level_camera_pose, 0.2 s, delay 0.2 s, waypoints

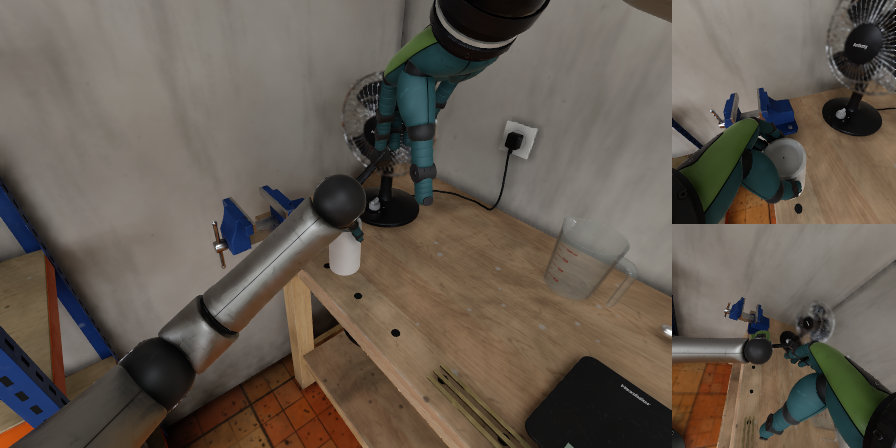R 68 158 319, 0 100 0, -17 0 98, 96, tips 15 -12 123, 21 106 124, 4 106 125, -13 107 122, -28 104 102. L 20 419 553, 38 87 32, 65 0 -76, 58, tips 15 -11 125, 21 -83 126, 4 -84 125, -13 -79 121, -28 -87 109. Camera 1467, 0 59 80, 100 0 0
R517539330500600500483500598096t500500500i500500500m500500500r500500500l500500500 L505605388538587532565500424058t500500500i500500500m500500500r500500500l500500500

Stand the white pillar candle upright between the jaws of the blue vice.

L493587397537587533566500425044t502468494i500518498m501511498r500504499l500501500
